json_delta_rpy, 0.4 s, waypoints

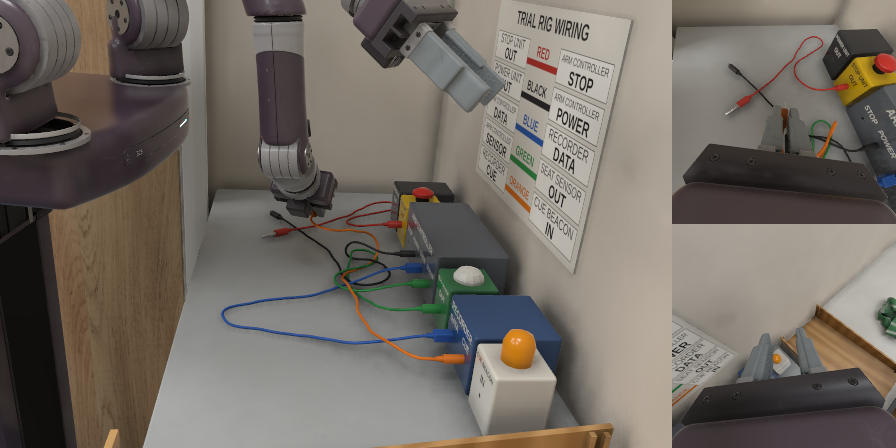R 536 -253 388, 73 -37 -57, -45 -89 1, 34. L 349 181 93, 14 77 -63, 98 -19 -2, 11. Base. Camera 451 -835 483, -6 92 -38, 99 9 6

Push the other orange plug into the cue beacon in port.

{"right": {"position": {"x": -0.2, "y": -0.3, "z": 0.0}, "rotation": {"roll": 0.1, "pitch": 0.0, "yaw": 0.1}}, "left": {"position": {"x": 7.3, "y": -156.8, "z": -1.5}, "rotation": {"roll": -4.1, "pitch": -1.0, "yaw": -25.6}, "grip": 0.00}, "base": {"forward": -0.1, "left": 0.0, "turn_left": 0.0}}
